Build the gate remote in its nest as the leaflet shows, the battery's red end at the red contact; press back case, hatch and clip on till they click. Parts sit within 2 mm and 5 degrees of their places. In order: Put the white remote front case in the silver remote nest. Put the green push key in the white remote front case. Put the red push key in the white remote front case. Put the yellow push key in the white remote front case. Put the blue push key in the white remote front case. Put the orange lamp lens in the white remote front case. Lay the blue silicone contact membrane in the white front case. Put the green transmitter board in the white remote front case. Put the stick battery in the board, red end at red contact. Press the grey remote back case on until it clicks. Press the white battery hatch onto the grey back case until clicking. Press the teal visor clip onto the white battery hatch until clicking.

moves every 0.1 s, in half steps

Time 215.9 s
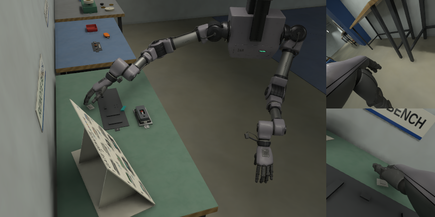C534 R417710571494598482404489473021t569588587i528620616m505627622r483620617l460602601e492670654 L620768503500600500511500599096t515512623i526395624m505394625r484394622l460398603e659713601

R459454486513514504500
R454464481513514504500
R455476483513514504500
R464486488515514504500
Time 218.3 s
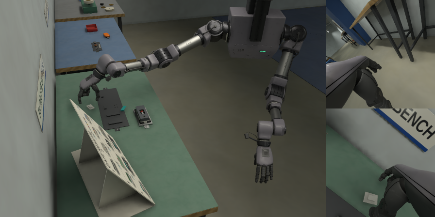C534 R404706568493600496408491461046t515506622i524590625m505543575r489540566l473537560e499670622 L620768503500600500511500599096t515512623i526395624m505394625r484394622l460398603e659713601

R496530503502478498500t500510486i499490489
R498524500500484498500t500510488i499490486
R500516500500490498500t500510494i499491490
R500508502500496500500t500510498i499491495
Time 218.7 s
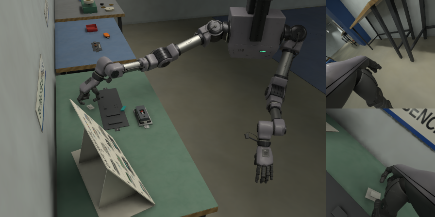C534 R403710568494600495413493452026t515519609i524576611m505543575r489540566l473537560e499668622 L620768503500600500511500599096t515512623i526395624m505394625r484394622l460398603e659713601

R500502500i499490498
Ri499494499
Ri500495500
Ri500496500
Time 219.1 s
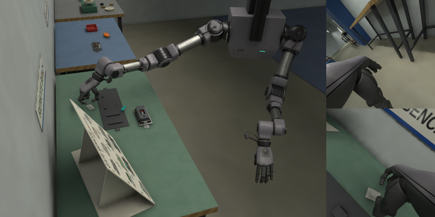C534 R403711568494600495413492452016t516525609i523567610m505543575r489540566l473537560e499669622 L620768503500600500511500599096t515512623i526395624m505394625r484394622l460398603e659713601

hold
Rt500502500
Rt500499500
R500508498t500504498i499495498m500500498r500500499l500501499
R500522498t500501499i500500501m500500499r500500501l500501500
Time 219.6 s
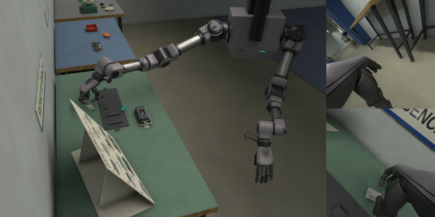C534 R403711568494600495413492452013t516525608i522564609m505544574r489540566l473537559e499669622 L620768503500600500511500599096t515512623i526395624m505394625r484394622l460398603e659713601

R502526498t500502499i500499499r500500501
R500522500t500501501i500503501m500500501
R498516502
R498510500
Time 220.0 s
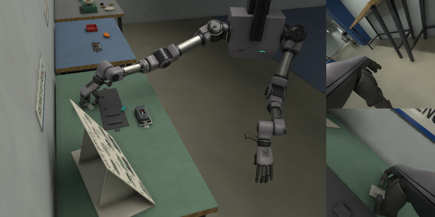C534 R403716568494600495413492452011t516528608i522565609m505543574r489540567l473538560e500669620 L620768503500600500511500599096t515512623i526395624m505394625r484394622l460398603e659713601

R500506500
hold
hold
hold
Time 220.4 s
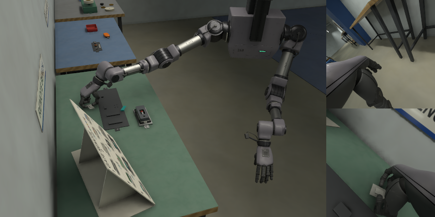C534 R403717568494600495413492452011t516528608i523565610m505544574r489540567l473538560e500669620 L620768503500600500511500599096t515512623i526395624m505394625r484394622l460398603e659713601

hold
hold
hold
Rt500501500i500499500
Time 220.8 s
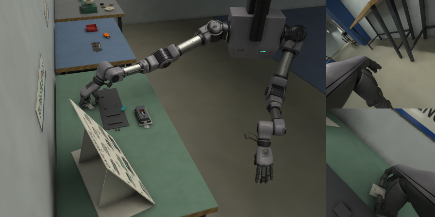C534 R403717568494600495413492452011t516528608i523565610m505544574r489540567l473538560e500669620 L620768503500600500511500599096t515512623i526395624m505394625r484394622l460398603e659713601

Rt500505500i500496500
Ri500495500
Ri500495500
Rt500502500i500495500
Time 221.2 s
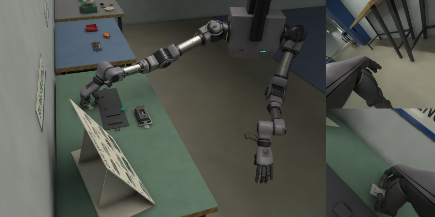C534 R403717568494600495413492452004t516532608i522560610m505544574r489540567l473538560e500669620 L620768503500600500511500599096t515512623i526395624m505394625r484394622l460398603e659713601

Ri500495500
Rt500502500i500495500
Rt500499499i500499499r500500499
Rt500502498i500497497m500500498r500500498l500500499
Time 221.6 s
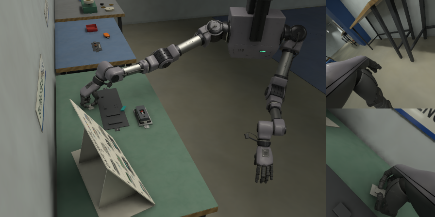C534 R403716568494600495413492452002t516533609i522557610m505544574r489540566l473538560e500669620 L620768503500600500511500599096t515512623i526395624m505394625r484394622l460398603e659713601

Rt501503498m500500497r500500497l500500497
Rt501504499i500496499m500500497r500500497
R500494500m500500497r500500497
R500488500t500504499m500500497r500500497l500500498
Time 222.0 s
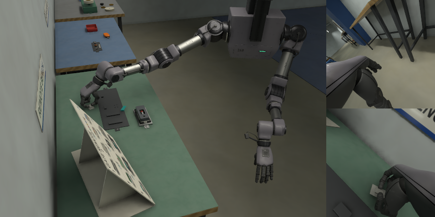C534 R404716568494600495413492452002t516533608i522556610m505544571r489540563l473538557e500669620 L620768503500600500511500599096t515512623i526395624m505394625r484394622l460398603e659713601

R500484500t500505499m500500497r500500497l500500498
R500482500m500500497r500500497l500500498
R500480500i500495497m500500497r500501497l500500498
R498478500
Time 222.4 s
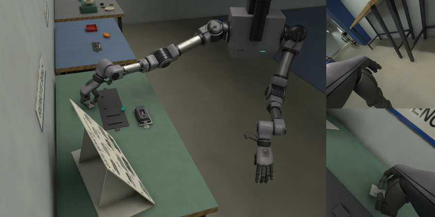C534 R404712568494600495413492452002t515533609i522556610m505544567r489540559l473538554e499669621 L620768503500600500511500599096t515512623i526395624m505394625r484394622l460398603e659713601

R500482500m500501498l500501498
Rm500501498r500501499
hold
hold
